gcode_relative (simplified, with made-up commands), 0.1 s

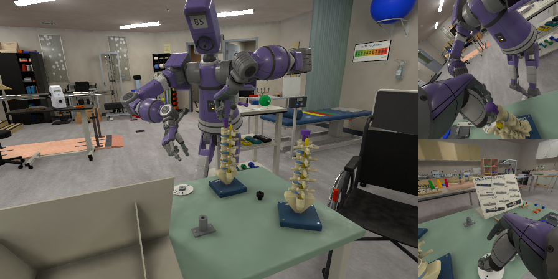R 468 19 152, 5 57 -82, 100 -9 0, 28, tips 15 17 125, 15 76 125, 6 43 74, -10 40 66. L 407 188 305, 1 -1 -100, 53 85 0, 20, tips 17 -29 124, 23 -64 125, 6 -63 125, -10 -43 56. Base. Camera 1248 425 473, -90 -33 -28, -34 94 -2

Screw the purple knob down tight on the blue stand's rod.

T1 G91 G1 X0.0 Y0.0 Z0.0 A0.0 B0.0 C0.0 S28.6
T2 G91 G1 X-0.8 Y0.1 Z0.1 A0.1 B0.3 C-11.5 S5.1
